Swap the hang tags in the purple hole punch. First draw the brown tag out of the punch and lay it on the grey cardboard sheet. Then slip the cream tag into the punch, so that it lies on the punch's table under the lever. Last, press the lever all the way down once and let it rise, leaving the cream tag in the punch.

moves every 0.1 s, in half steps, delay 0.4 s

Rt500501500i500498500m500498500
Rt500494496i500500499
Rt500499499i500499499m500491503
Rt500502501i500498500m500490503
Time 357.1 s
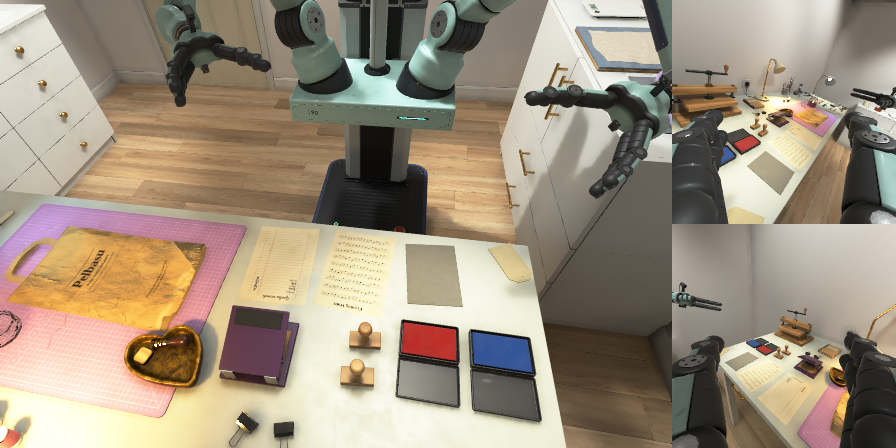C549 R440589429551507414414500449152t500408677i515590678m485590678e430517542 L593595375409508460460466585152t500592677i515409678m485409678e629537469

Rt500505502i500496500m500491502
Rm500494501
Ri500498500m500494500
Rt500502500m500494500
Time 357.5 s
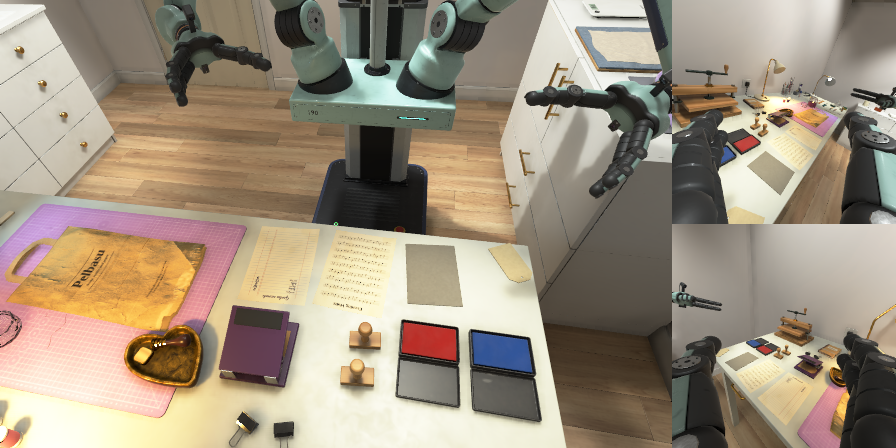C549 R441589429551507414414500449152t500406675i515589678m485585680e430517541 L593595375409508460460466585152t500592677i515409678m485409678e629537469

Rt500503500m500494500
Rt500504501m500494500
Rt500506501m500494500
Rt500506501m500494499
Rt500506501m500494499
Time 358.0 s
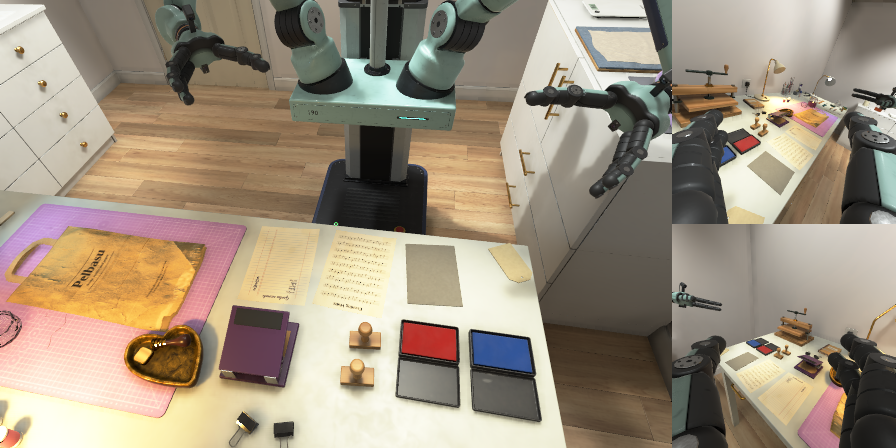C549 R441589429551507414414500449146t500411677i515585678m485574681e430517541 L594595375409508460460466585152t500592677i515409678m485409678e629537469

Rt500506501m500494499
R503506489504498501500t500506501m500494499
R506518471514496504500t500506500m500494499
R512530449523494506500t500505500m500494499
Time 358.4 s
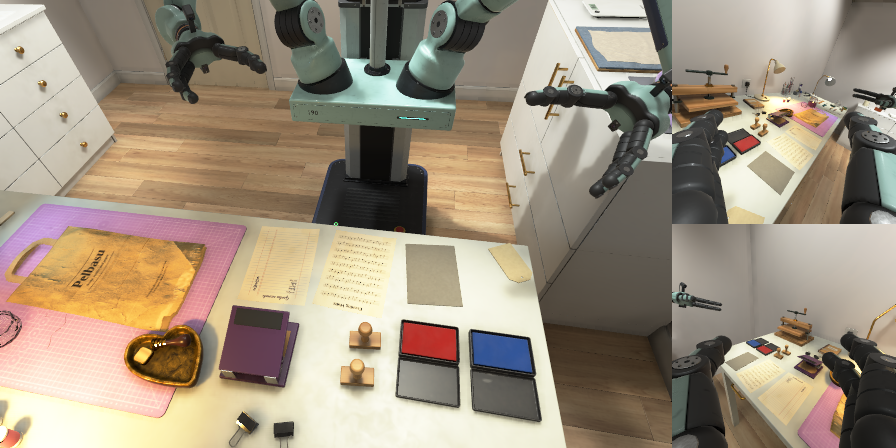C549 R441589429551507414414500449134t500419678i515585678m485565681e430517541 L594595375409508460460466585152t500592677i515409678m485409678e629537469

R517540435529492508500t500505500m500494499
R518546426532494510500t500506500m500496499
R518548420534498511500t500506500
R522550417535502513500t500506499
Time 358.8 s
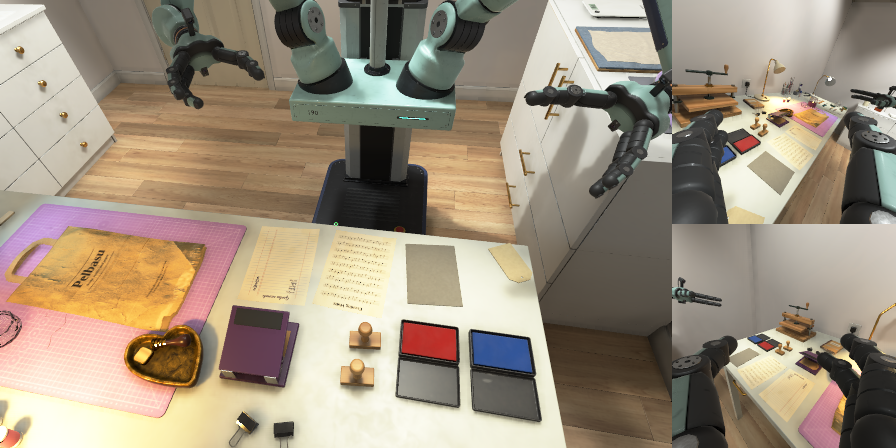C549 R441591425553514416415502447122t500426679i515585678m485557679e430517540 L593595375409508460460466585152t500592677i515409678m485409678e629537469

R522550417531506514500t500506499
R524552416529510514500t500506499
R524554418527516515500t500506499
R524554418523520516500t500506499
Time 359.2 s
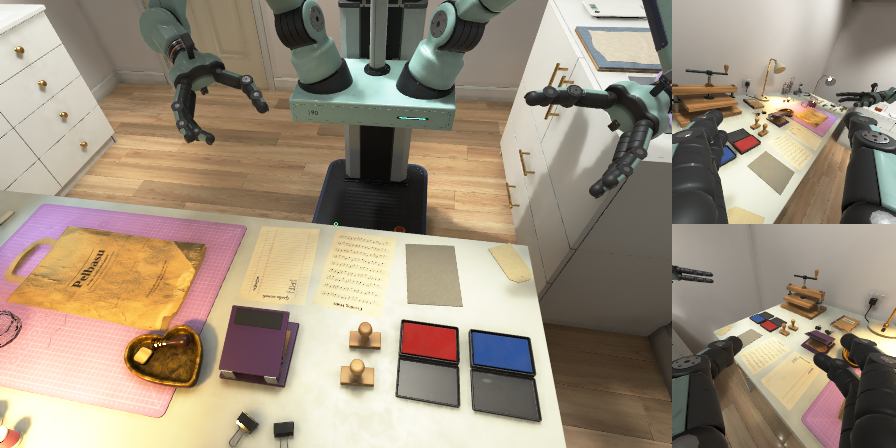C549 R446602409555536424417510445113t500433679i515585678m485553678e428519529 L593595375409508460460466585152t500592677i515409678m485409678e629537469

R525556420521522515500t500505499
R523560421517524516500
R523562421513526515500
R524564424509528516500
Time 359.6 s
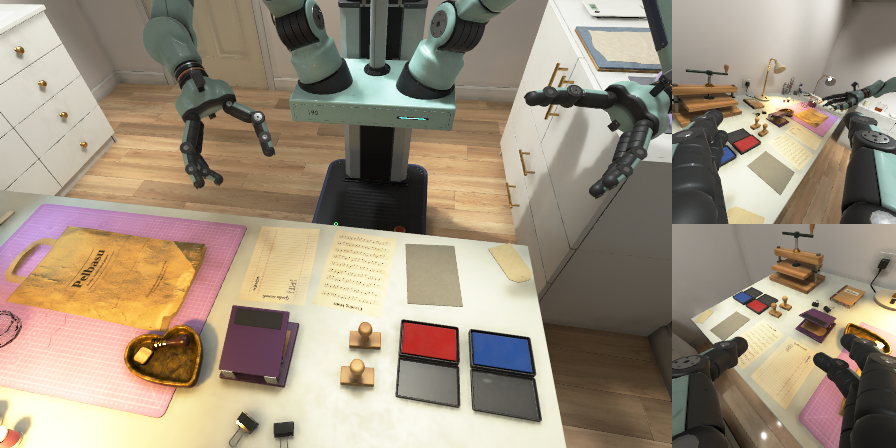C549 R450614391544557431412513454105t500441677i515585678m485553678e429523513 L593595375409508460460466585152t500592677i515409678m485409678e629537469

R523568429505530517500
R522574433501530516500t500499500
R519580436498528515500
R515584444494528516500e494570429
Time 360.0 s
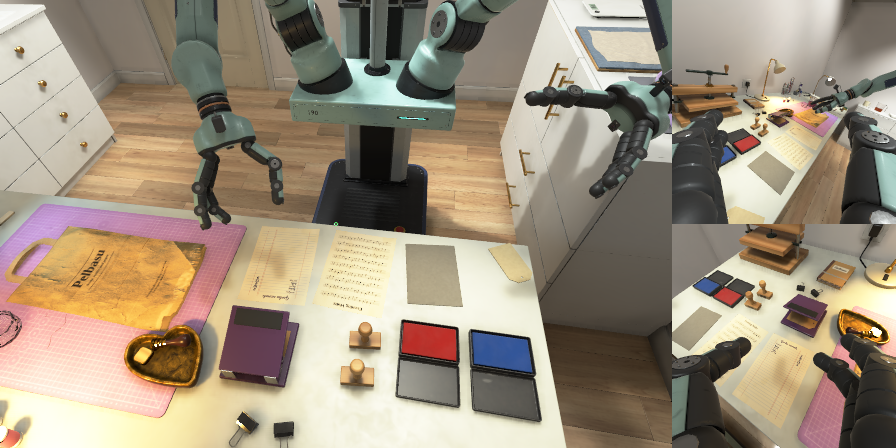C549 R455627374526568432405508471101t500445677i515585678m485553678e439527495 L593595375409508460460466585152t500592677i515409678m485409678e629537469

R516584447492526515500
R514572456489522512500
R510558468490516509500
R503534482
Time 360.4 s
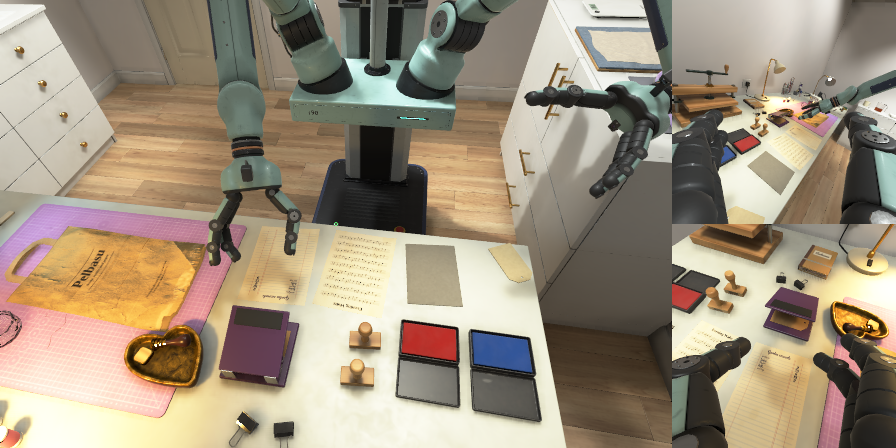C549 R459644360504571430400497491102t500444677i515585678m485553678e449536479 L594595375409508460460466585152t500592677i515409678m485409678e629537469

R502514493
R500502500498502501500
hold
R501502502500500500500
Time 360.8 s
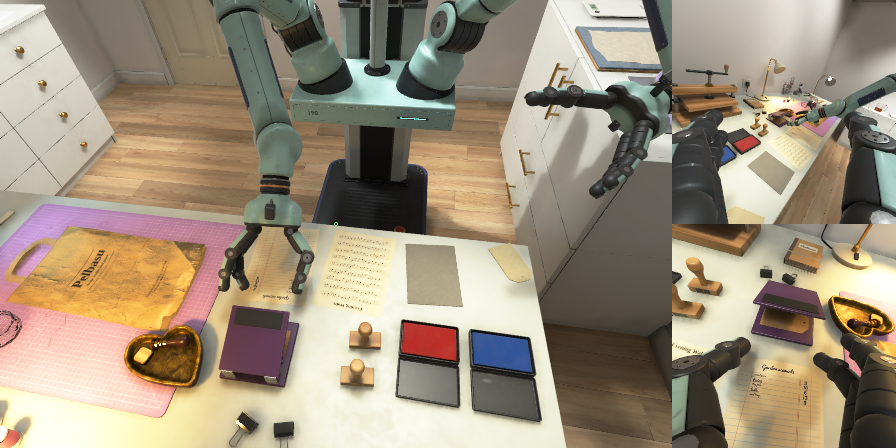C549 R461658351489566426401489505102t500444677i515585678m485553678e449550466 L593595375409508460460466585152t500592677i515409678m485409678e629537469

hold
R497506490
R494514473
R493520460
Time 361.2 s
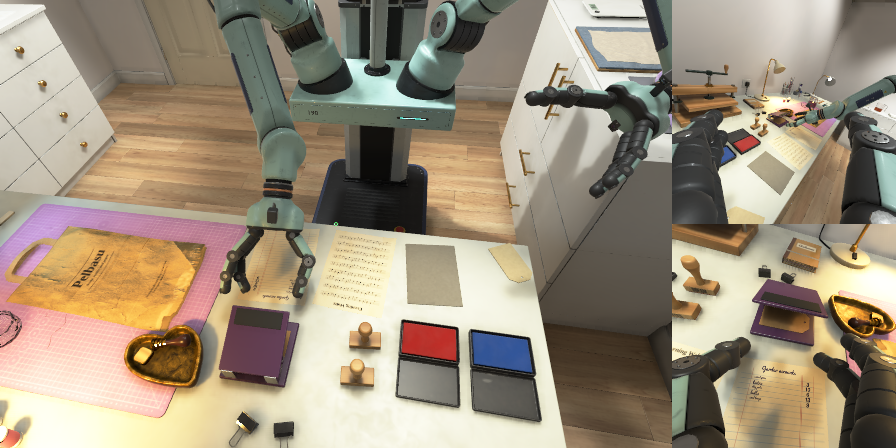C549 R461658351488565425401489506102t500444677i515585678m485553678e449552464 L593595375409508460460466585152t500592677i515409678m485409678e629537469

R494520456
R494516458
R493512460
R491506463
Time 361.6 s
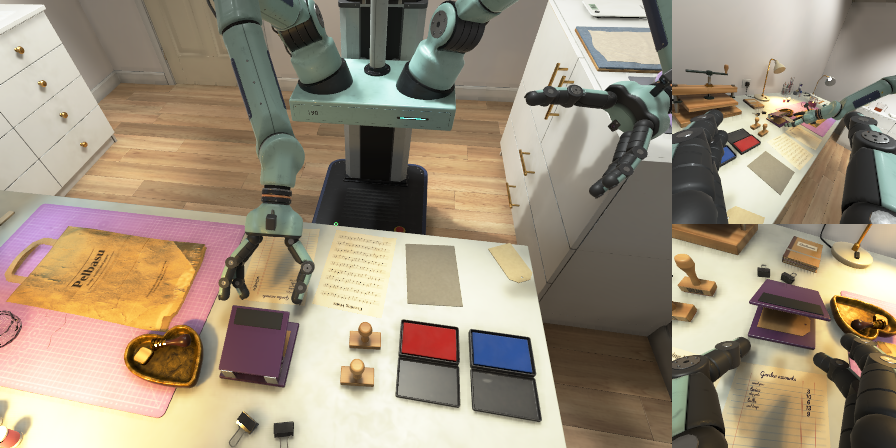C549 R460660347488566426401489506102t500444677i515585678m485553678e450554463 L593595375409508460460466585152t500592677i515409678m485409678e629537469

R494502464
R496502464
R494502466e527522484
R497504474e518518489
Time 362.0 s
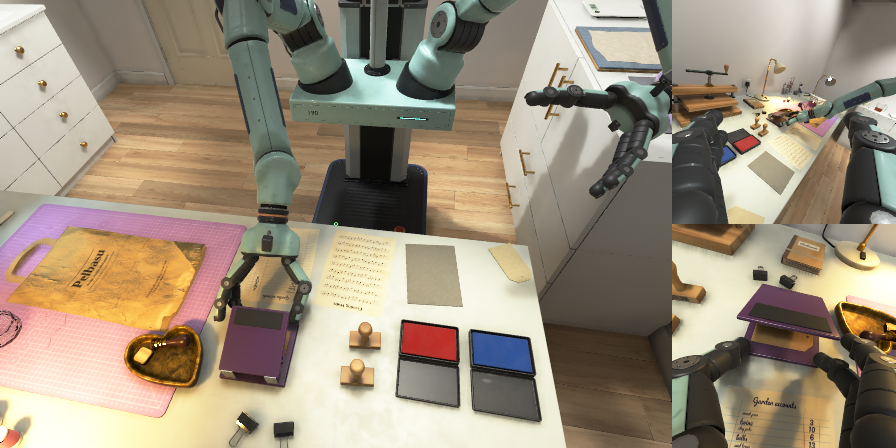C549 R459664338488566426401489506102t500444677i515585678m485553678e454561458 L594595375409508460460466585152t500592677i515409678m485409678e629537469

R496506487e506514492
R499506496e501510496
Rt500503500e499506496
Rt500505499
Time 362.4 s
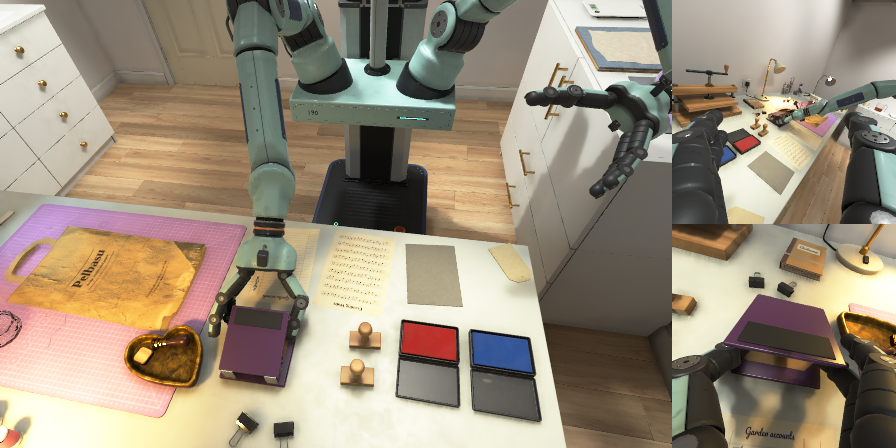C549 R458664331488566426401489506102t500444677i515585678m485553678e460566454 L594595375409508460460466585152t500592677i515409678m485409678e629537469

Rt500508499
Rt500509498
Rt500506499m500498500
R498502501t500503500m500485499
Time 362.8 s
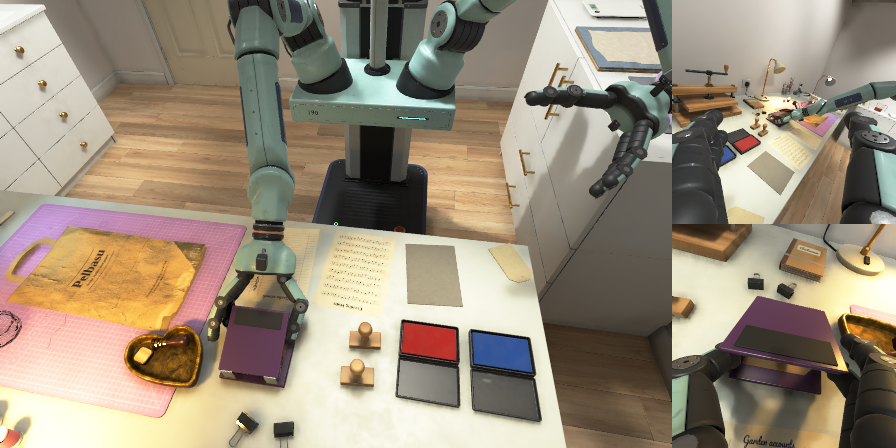C549 R458665330488566425401489506101t500445676i515585678m485553678e461567453 L594595375409508460460466585152t500592677i515409678m485409678e629537469

Rt500501501
Rt500499501m500487499
Rt500501501
Rt500504501
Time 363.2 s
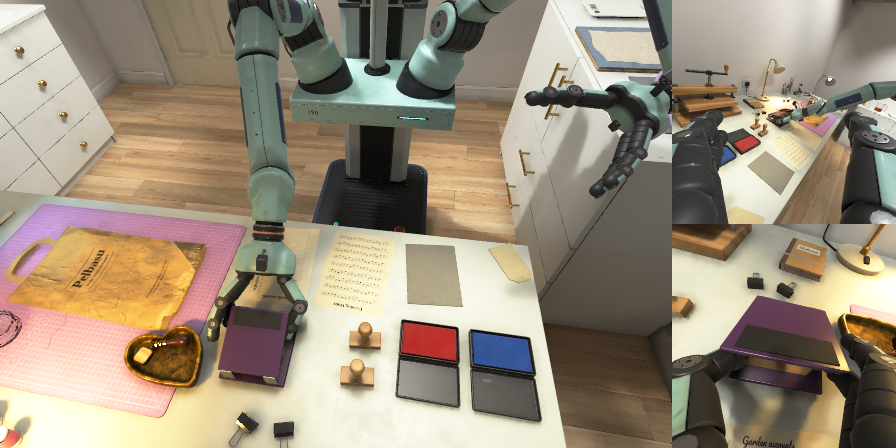C549 R457665330488566425401489506093t500453675i515585678m485551678e461568453 L594595375409508460460466585152t500592677i515409678m485409678e629537469

Rt500507501
Rt500508501
R502504499t500509500
Rt500509499
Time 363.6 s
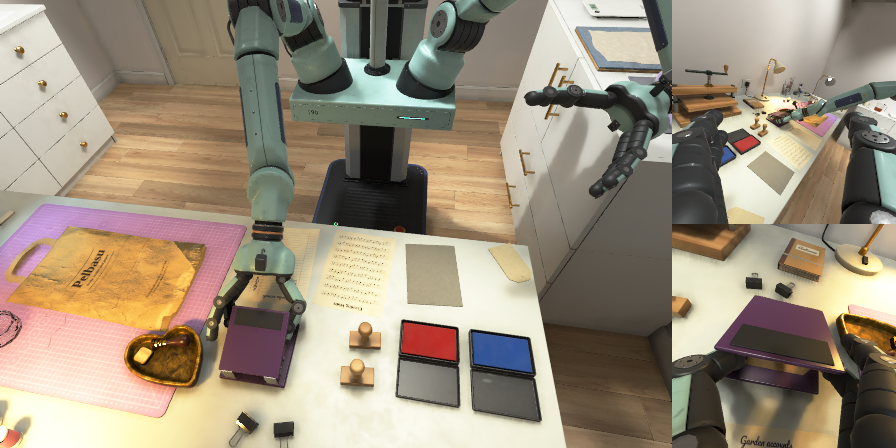C549 R457665330488565425401488506091t500451676i515585678m485545678e461567453 L593595375409508460460466585152t500592677i515409678m485409678e629537469

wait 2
R501500504
R501498512
R504496528
R505494540
R508490550
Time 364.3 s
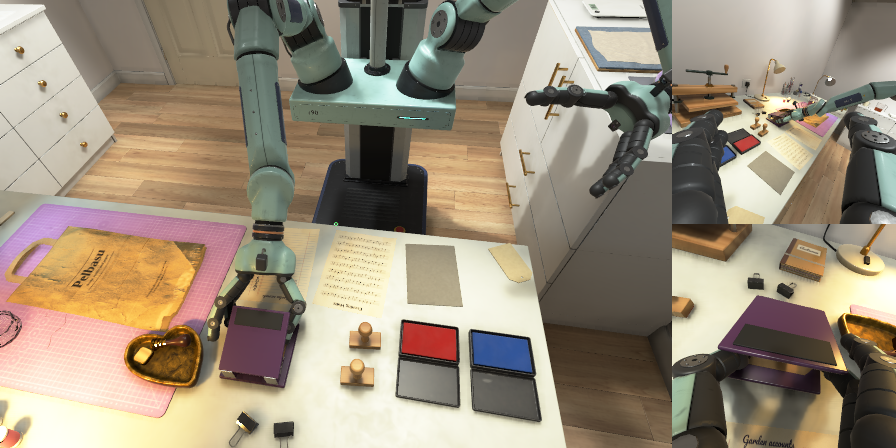C549 R457665330488566425401489506090t500454677i515585678m485547678e461567453 L594595375409508460460466585152t500592677i515409678m485409678e629537469

R508486558
R515476565
R521466567
R545464556
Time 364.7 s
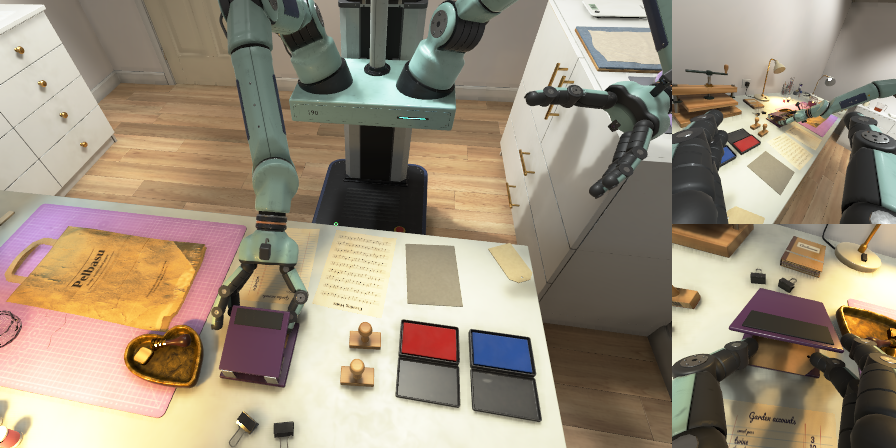C549 R458664336488565425401489506090t500454677i515585678m485547678e457564456 L593595375409508460460466585152t500592677i515409678m485409678e629537469

R570466542500498500500
R590472530500496500500
R598476522
R601482519500498500500
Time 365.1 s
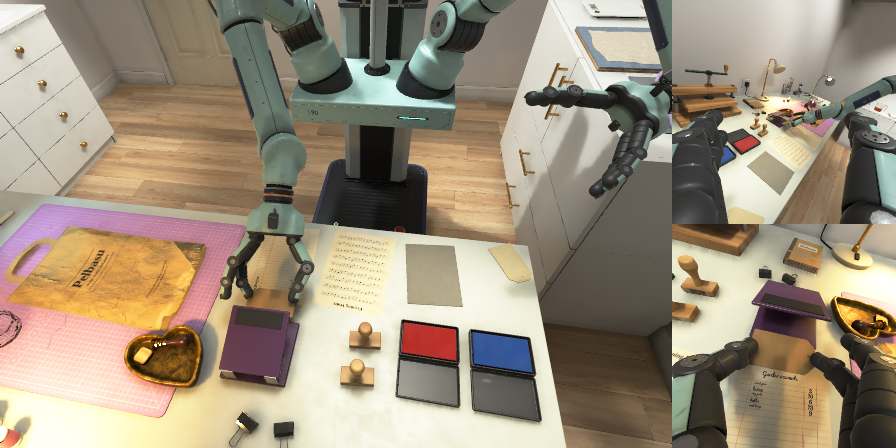C549 R462659350488565425401489506089t500454677i515585678m485547678e450554463 L593595375409508460460466585152t500592677i515409678m485409678e629537469

R601490519500496500500
R601494519500496500500e549498498
R601496519500496500500
R602500521
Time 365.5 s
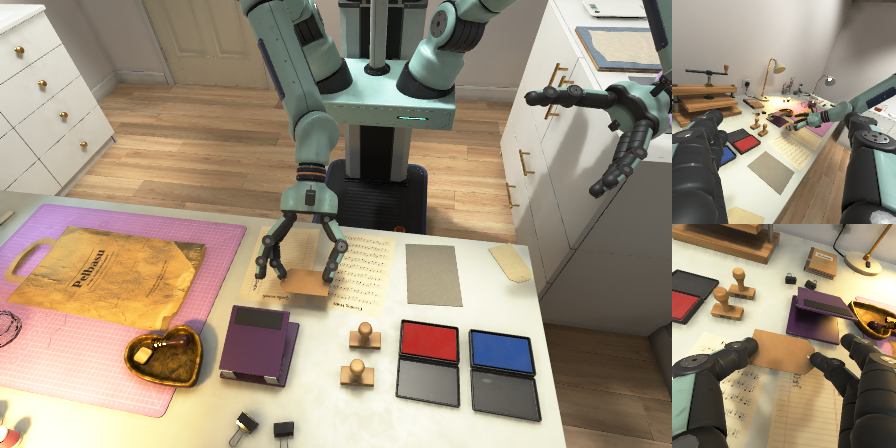C549 R482653356490565425401489504089t500454677i515585678m485547678e459547466 L593595375409508460460466585152t500592677i515409678m485409678e629537469

R601502519500498500500
R601506519500498500500
R601510519500498500500
R601516519
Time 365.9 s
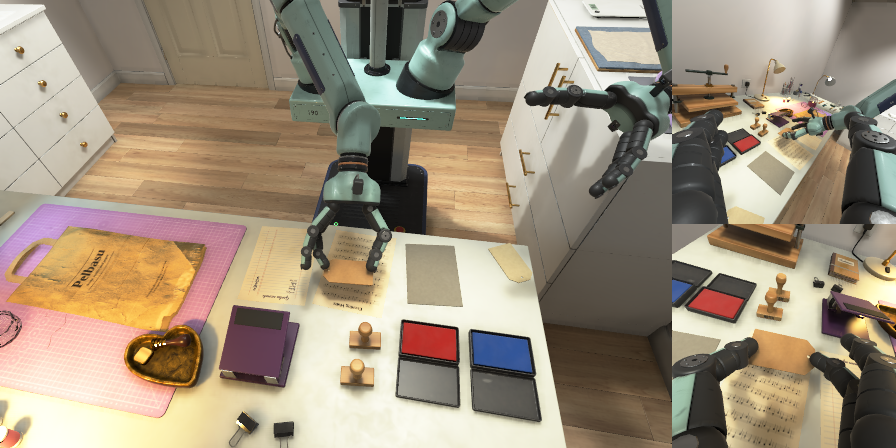C549 R503652360492565424401489501089t500454677i515585678m485547678e470546466 L593595375409508460460466585152t500592677i515409678m485409678e629537469

R599520519
R597528518502500499500
R588534516e560538491
R559542508
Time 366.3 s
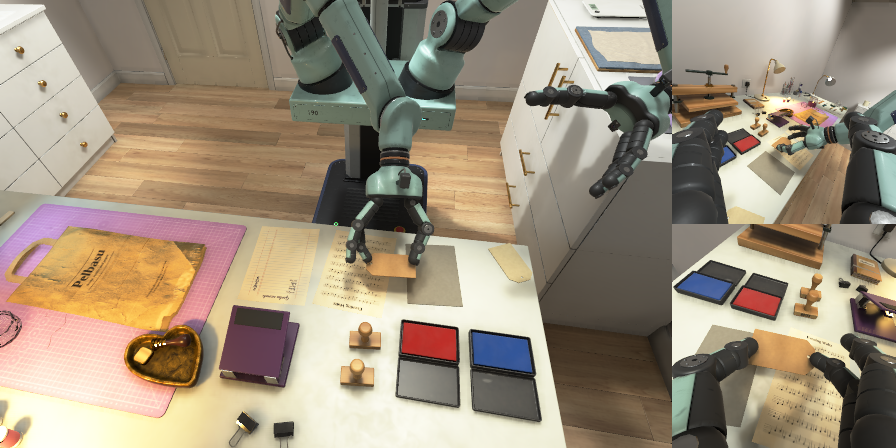C549 R525653364492565424401489500089t500454677i515585678m485547678e484548465 L593595375409508460460466585152t500592677i515409678m485409678e629537469

R527548499500500500500
R507538496
R501524498
R498510501
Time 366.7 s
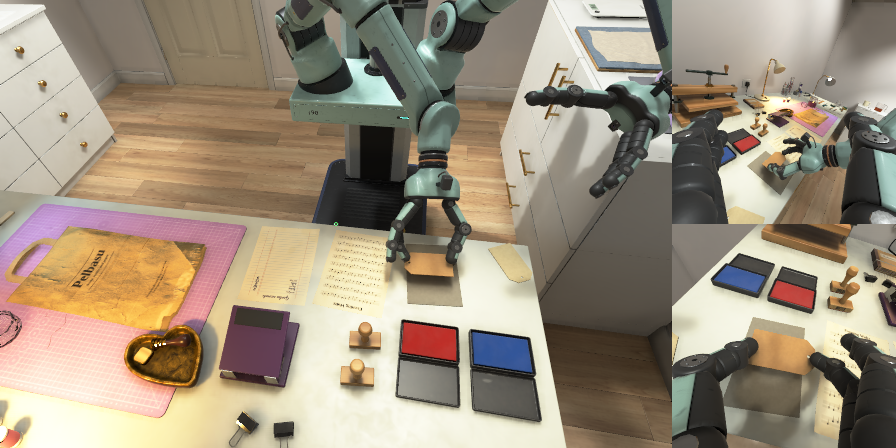C549 R545660367492566425401489500089t500454677i515585678m485547678e499554464 L594595375409508460460466585152t500592677i515409678m485409678e629537469

R498504501
hold
hold
Rt500488500m500505500
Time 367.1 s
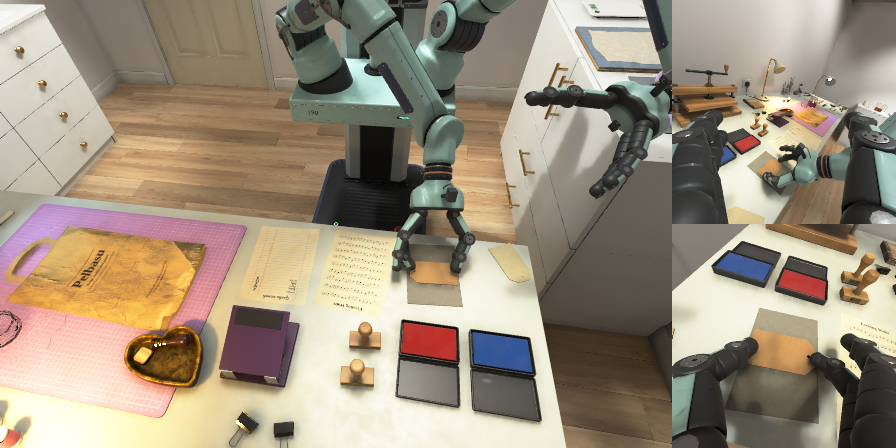C549 R547667367492566425401489500089t500454677i515585678m485547678e503560462 L594595375409508460460466585152t500592677i515409678m485409678e629537469

Rt500479499m500509500
Rt500476499m500512500
Rt500487499m500504500
Rt500504500m500498500
Rt500511500
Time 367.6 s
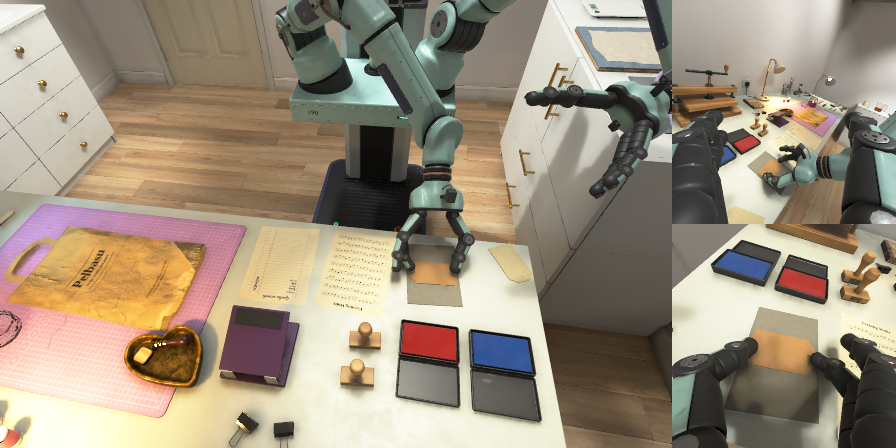C549 R547667367492566425401489500090t500453677i515585678m485547678e503561461 L594595375409508460460466585152t500592677i515409678m485409678e629537469

Rt500510500
Rt500506500
Rt500504500
hold
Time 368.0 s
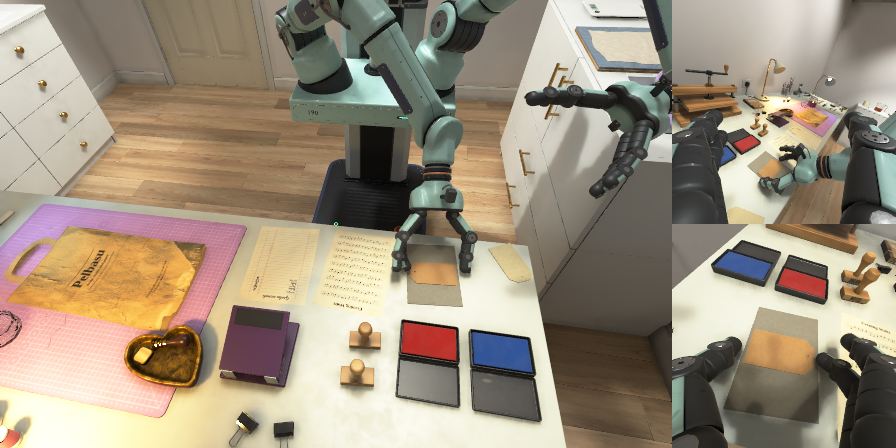C549 R547667367492566425401489500114t500433676i515585678m485555678e503561461 L594595375409508460460466585152t500592677i515409678m485409678e629537469

Rt500501500
hold
Rt500499500 Lt500503497i500501499m500500498
Lt500501499m500507502
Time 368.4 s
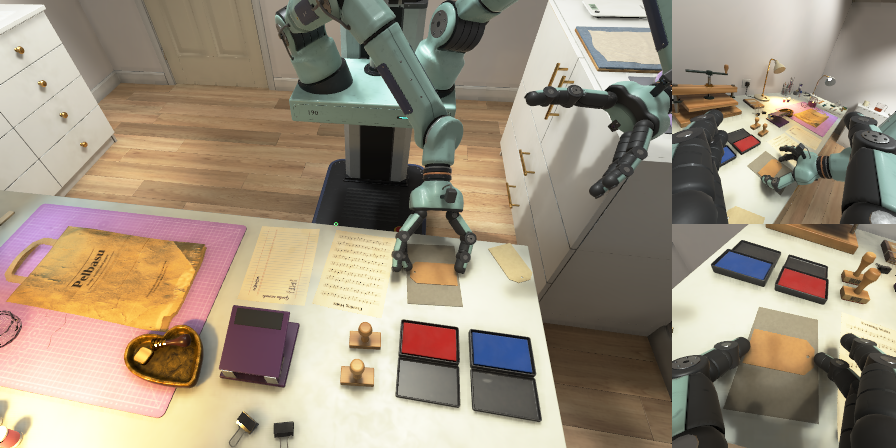C549 R547667367492566425401489500103t500444677i515585678m485553679e503561461 L594595375409508460460466585152t500592677i515409678m485409678e629537469

Lt500499500i500502499m500511503
Lt500495502i500505501m500513504
Li500504501
Lm500507501
Lt500497500m500505500
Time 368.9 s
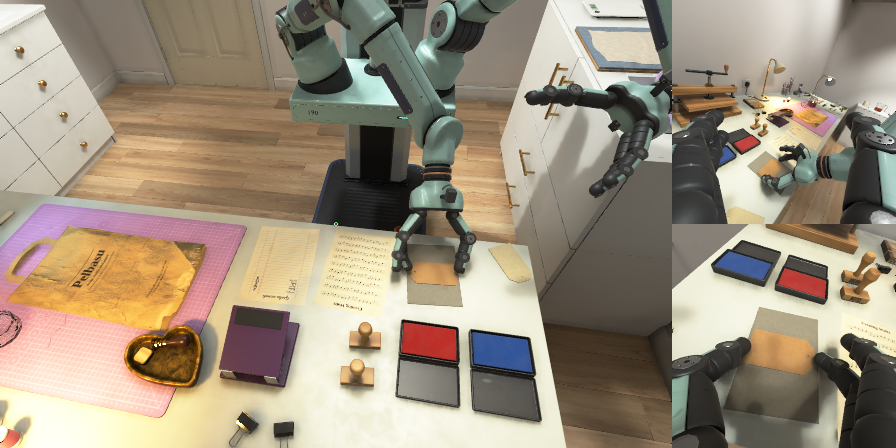C549 R547667367492566425401489500102t500444677i515585678m485553679e503561461 L594595375409508460460466585152t500594675i515411678m485411678e629537469

Lt500497501m500505500
Lt500496501m500505500
Lt500495501m500505500
Lm500505500
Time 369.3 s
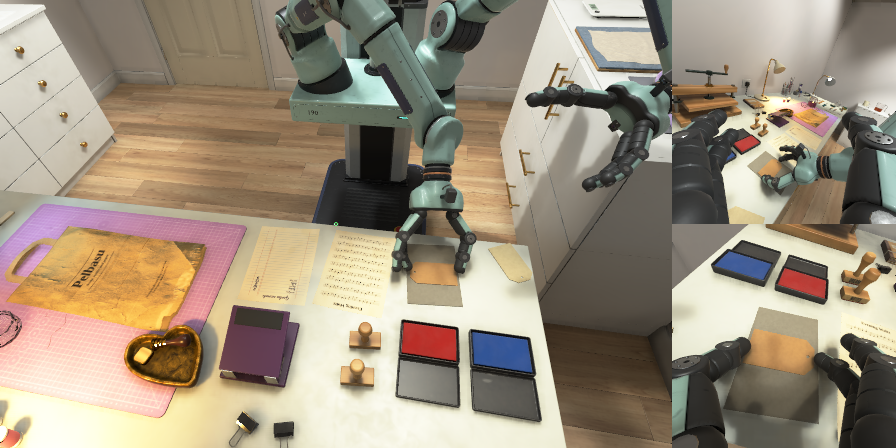C549 R547667367492566425401489500102t500444677i515585678m485553679e503561461 L594595375409508460460466585146t500589677i515415678m485425682e629537469

Lt500496500m500505499
Lt500495500m500505499
R500496500 L500504500499500498500t500494501m500505499
R497476505 L501522498497502490500t500494501m500506499
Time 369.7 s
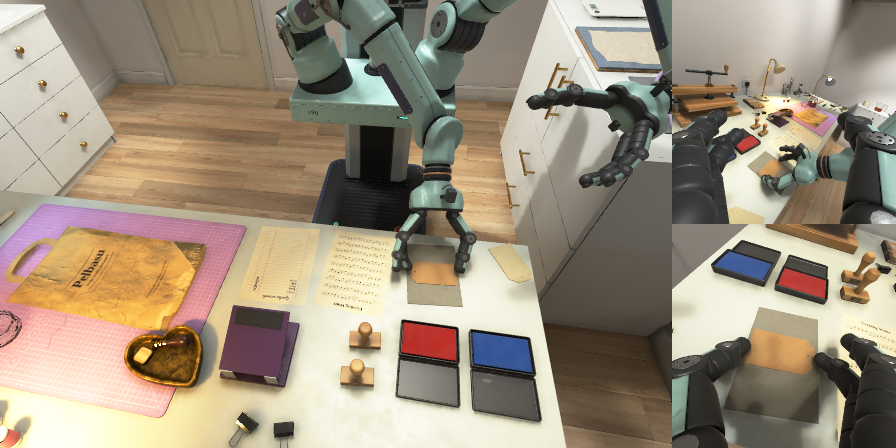C549 R547667367492566425401489500102t500444677i515585678m485553679e503561461 L594595375409508460460466585137t500583678i515415678m485432681e629537469

R493454510502498499500 L503546495497506482500t500494501m500506499
R469442522508490498500 L502568493494508473500t500495500m500506499
R442440529512484497500 L502584491492510467500t500495500m500505499
R424442539513478496500 L502588491494512464500t500495500m500504499
R417444543515476494500 L504590491494514464500t500495499
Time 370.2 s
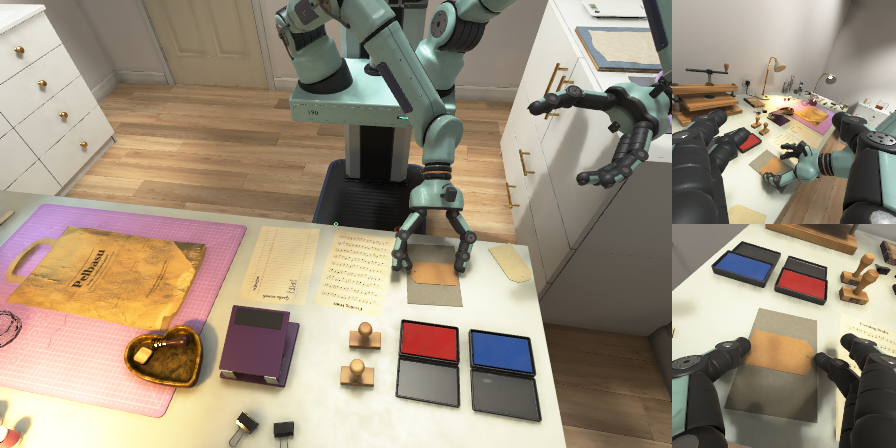C549 R547665367492565425401489500102t500444677i515585678m485553679e503559462 L594597375409511460459468586126t500576679i515415678m485439680e629537468

R413446544514476492500e374438545 L504592491492514467500t500495499
R413448544512476490500 L502594491491514467500t500495499
R413450544507478490500 L502594491491516467500t500494499
R415448543504480486500 L502596493489518468500t500494499
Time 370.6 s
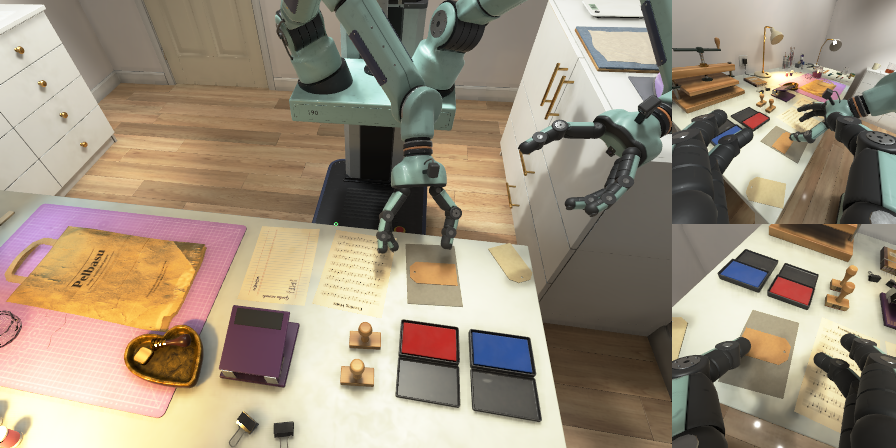C549 R537653373502570429401491489102t500444677i515585678m485553679e487545468 L594614373410529467460481590116t500569679i515415678m485446679e628542463

R413448544502482487500 L500598494489518468500t500494499
R413448544500482485500 L501596496489518470500t500495499
R413450546497484484500 L501578498491514476500
R413452546494484485500e451468581 L501556498493510481500e484516480
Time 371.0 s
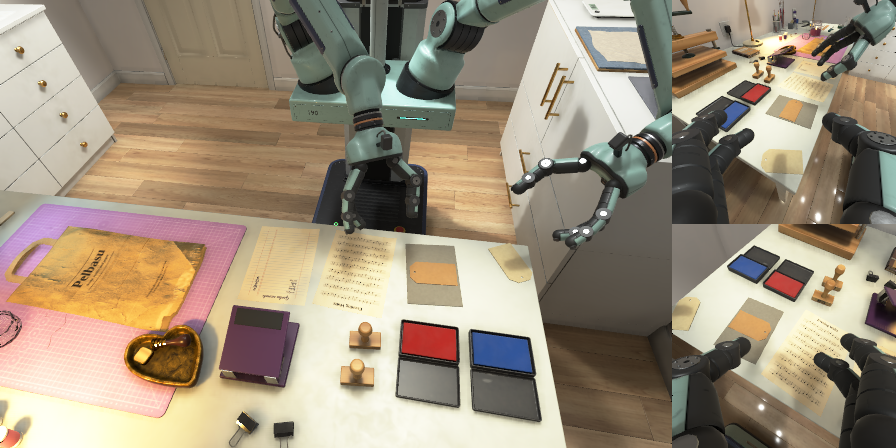C549 R519641383518574436404499472102t500444677i515585678m485553679e462533479 L595635372416548474469496595109t500562678i515415678m485447679e627548455

R413454546491486484500e457474581 L499528498
R413452546489488484500e458480579 L499508498499502496500
R416452547487490485500 Lt500501500
R416452547485492485500
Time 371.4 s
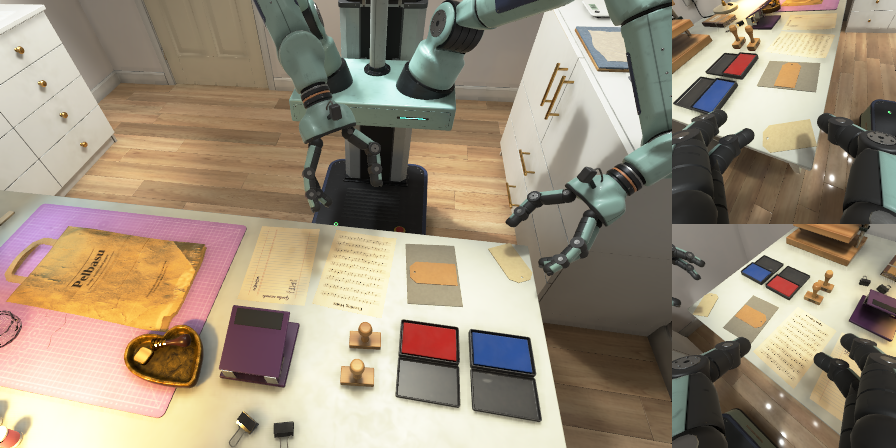C549 R501630392533571438409508460102t500444677i515585678m485553679e446524496 L596656371424562481482509598102t500556677i515415678m485447679e625555449

R413452546483494484500 L499500502
R415450545479494485500
R415450545478496488500
R415452543478498488500
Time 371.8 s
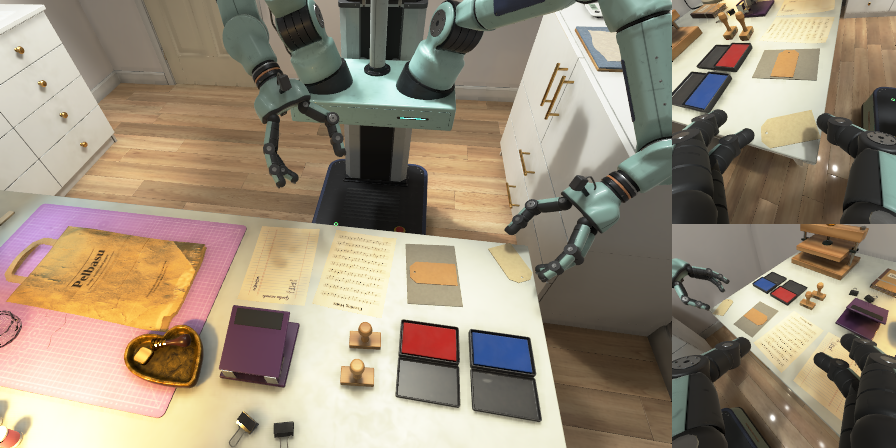C549 R483619402546562436414514451102t500444677i515585678m485553679e436519513 L596659370427565482486512598102t500555677i515415678m485447679e623556447

R417452545476500488500
R417452545474502489500
R417450545472504491500
R417452545471506494500
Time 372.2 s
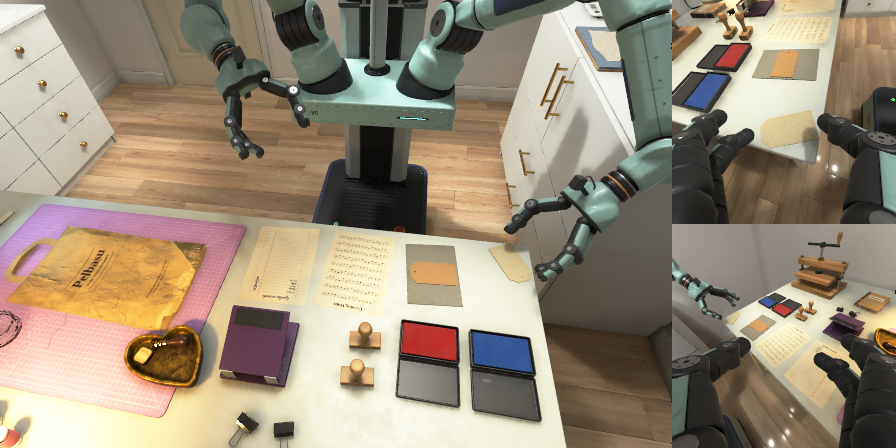C549 R466608412554547430417515446102t500444677i515585678m485553679e432518528 L596659371427565481485511598103t500556677i515415678m485447679e623556447

R417452545471506494500
R421454544471506494500
R435462533476506497500
R455474524482506497500
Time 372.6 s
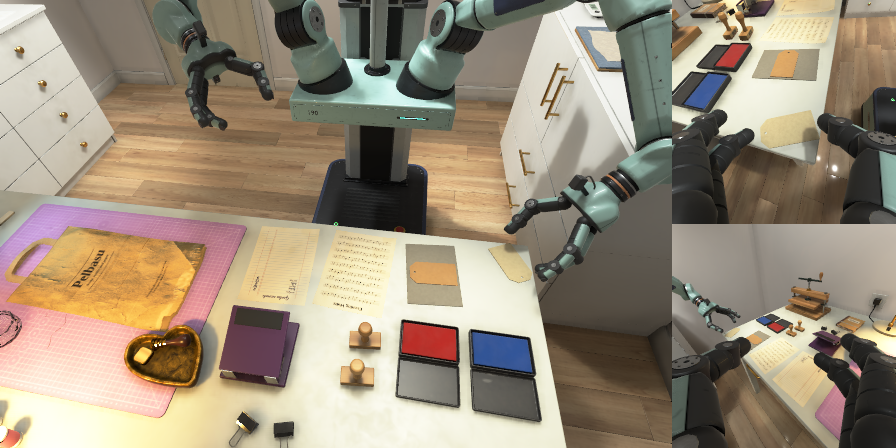C549 R448597421555529422417510445102t500444677i515585678m485553679e431517538 L596659371427565481485511598103t500556677i515415678m485447679e623556447

R476486511489502499500
hold
hold
hold
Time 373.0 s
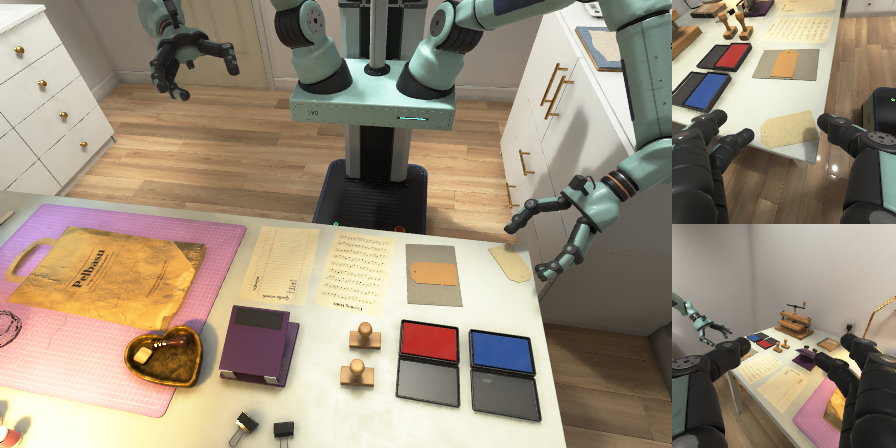C549 R432587430552511415415502448102t500444677i515585678m485553679e430517543 L596659371427565481485511598103t500556677i515415678m485447679e623556447

L493514498
L486530494
L486534494
L491528496
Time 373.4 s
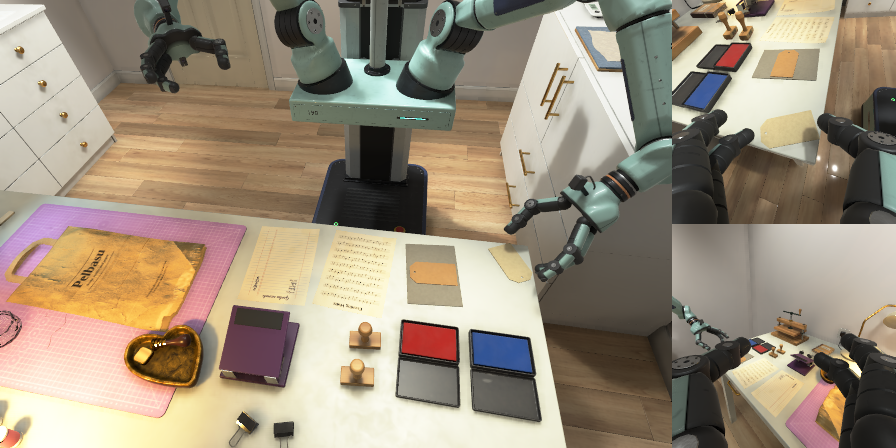C549 R429585432551507414414500449102t500444677i515585678m485553679e430517542 L596659371427566481485511598103t500556677i515415678m485447679e623556447

R501500502 L494522500
L498518499
L500510500
Lt500499500
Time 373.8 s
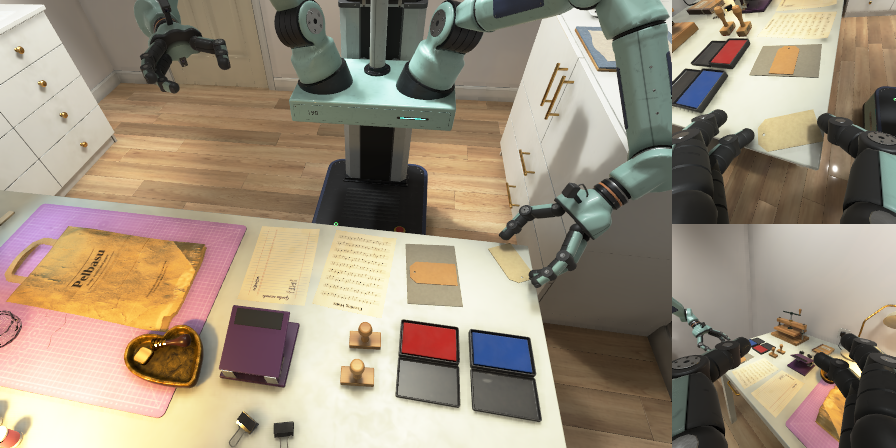C549 R429585432551507414414500449102t500444677i515585678m485553679e430517542 L593664370427566482485511598103t500556677i515415678m485447679e623559445

Lt500496500
L500504500t500494499
Lt500501500m500511500
Lt500491500m500515500
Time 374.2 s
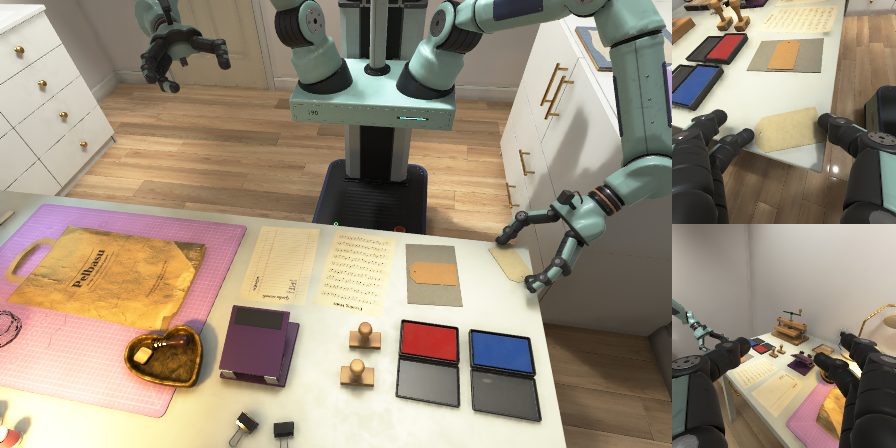C549 R429585432551507414414500449102t500444677i515585678m485553679e430517542 L593668369427565481485511598103t500556676i515415678m485447679e623561444

Lt500484499m500515499
Lt500483499m500516498
Lm500517498
Lm500517497
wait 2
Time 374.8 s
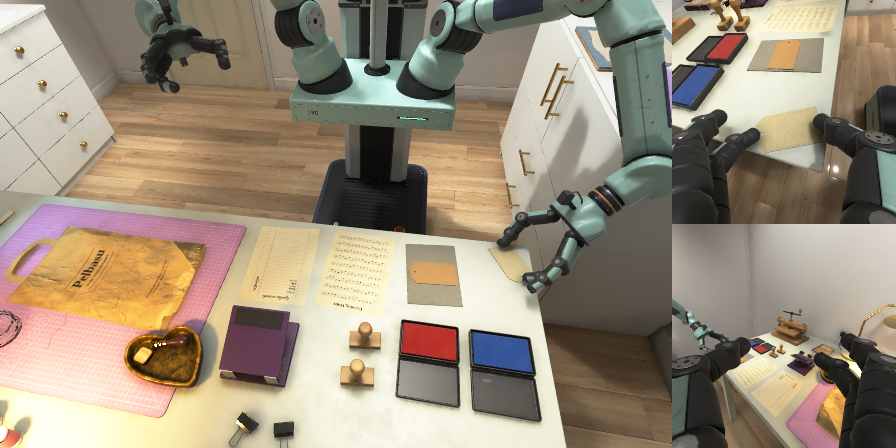C549 R429585432551507414414500449102t500444677i515585678m485553679e430517542 L593668369427565481485512598092t500549676i515415678m485455679e623561444

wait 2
L501484502
L498464501502498499500
L470448496502492499500
L438448493503486497500
L409458489503480497500
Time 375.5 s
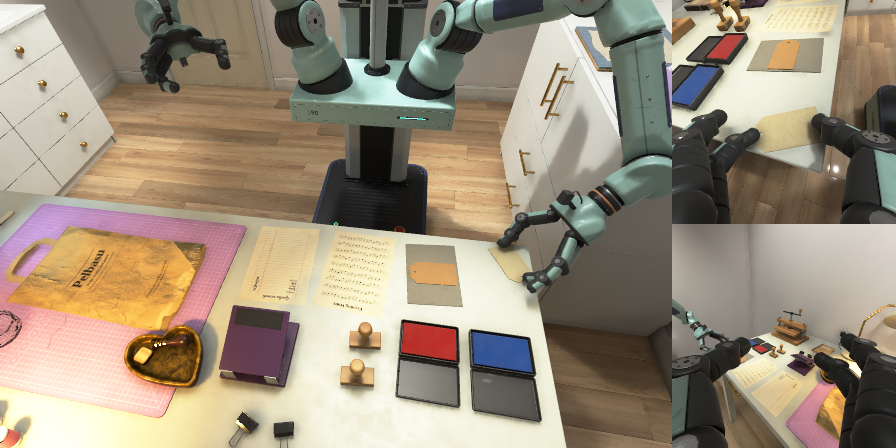C549 R429585432551507414414500449102t500444677i515585678m485553679e430517542 L593668369427565481485512598091t500548677i515415678m485455679e623561444

L396470486503478497500
L392478487505478496500e436456510
L392480486505476496500
L389482484505476496500
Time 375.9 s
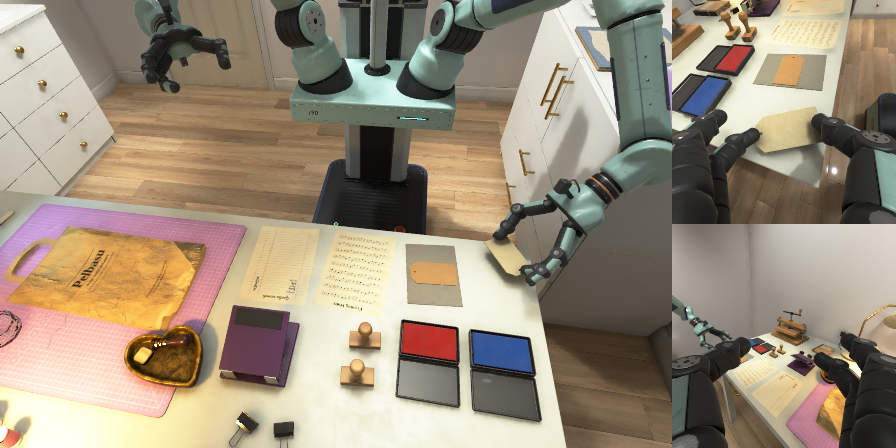C549 R429585432551507414414500449102t500444677i515585678m485553679e430517542 L586659369428566478480510597091t500548677i515415678m485455679e619553447

L390488486505476496500
L390492486503478495500
L388494487503478495500
L388496487503476495500
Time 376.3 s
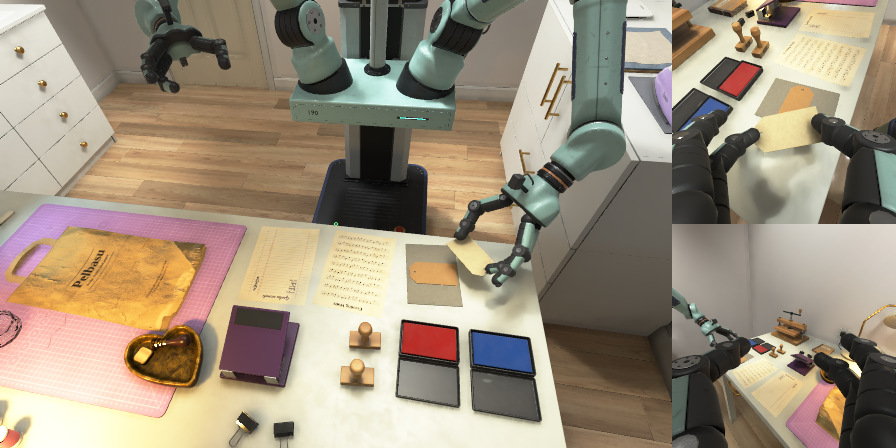C549 R429585432551507414414500449102t500444677i515585678m485553679e430517542 L564653365434569469464507593091t500548677i515415678m485455679e606543450

L387496485500474494500e418492503
L387498485498474494500e415498502
L390500486498474494500e421504500
L404502486497478497500e430508497
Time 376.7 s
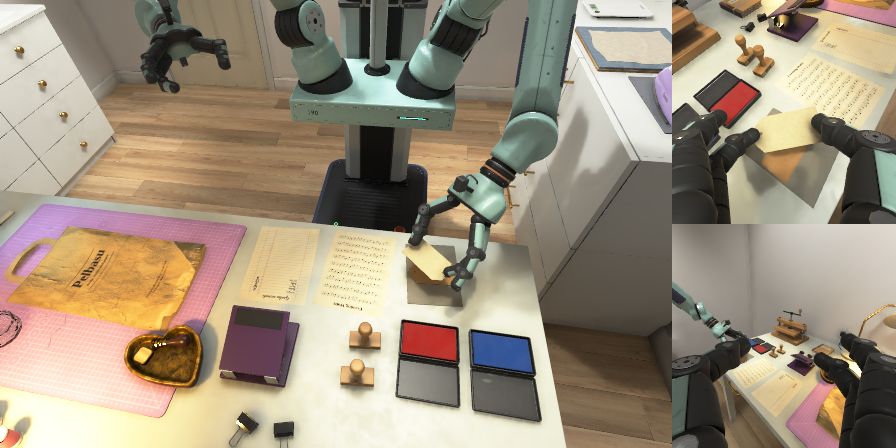C549 R429585432551507414414500449102t500444677i515585678m485553679e430517542 L540651362442572461449506586091t500548677i515415678m485455679e592539451

L419502488497480497500e424510503
L428504488497482497500e408510512
L428502488497482497500
L430502487496480499500
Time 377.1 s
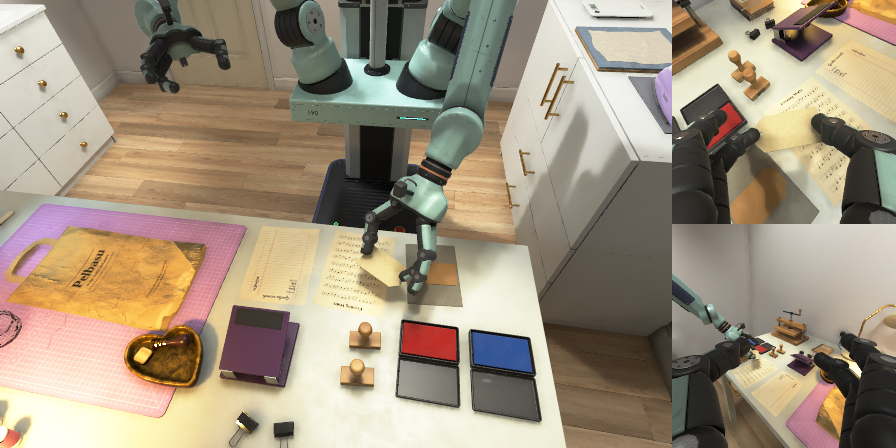C549 R429585432551507414414500449102t500444677i515585678m485553679e430517542 L516651359454574451434508574091t500548677i515415678m485455679e575538451

L430504489496480499500
L415506487494478500500
L401514483492472500500
L391520484488466501500
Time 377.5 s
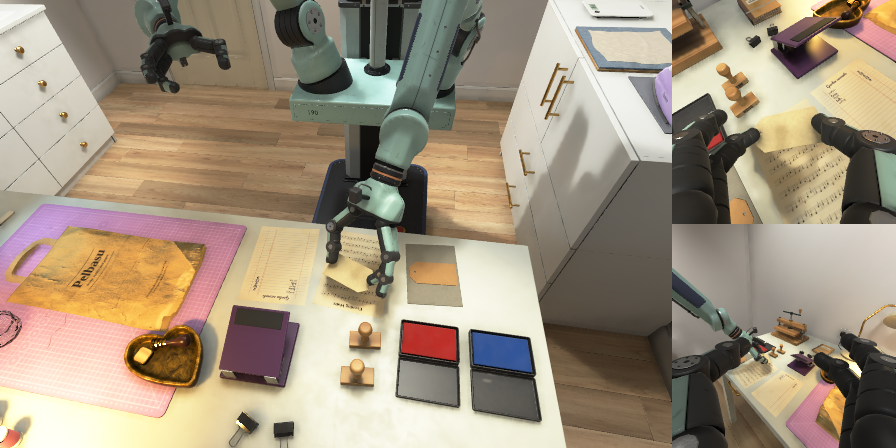C549 R429585432551507414414500449102t500444677i515585678m485553679e430517542 L500653357463574444424510564091t500548677i515415678m485455679e557540453

L389522484487464504500
L405520488489470505500e400584535
L429518491491476505500e430572524
L457510496493486504500
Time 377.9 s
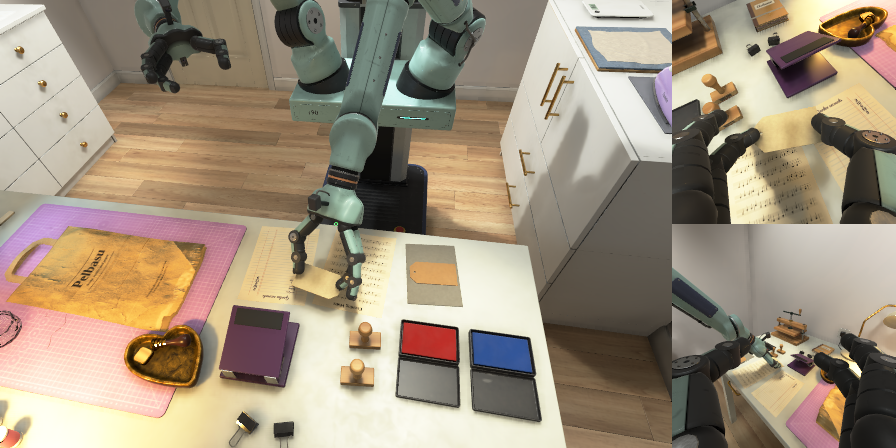C549 R429585432551507414414500449102t500444677i515585678m485553679e430517542 L483655354473572436414512550091t500548677i515415678m485455679e533548459

hold
hold
L501500498
hold
